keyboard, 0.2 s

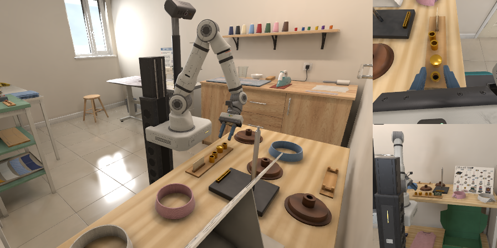R 179 428 914, -40 71 -59, -83 -1 55, 38. Base. Camera 500, -1 36 93, 100 3 0

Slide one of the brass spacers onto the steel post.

> f15 s1
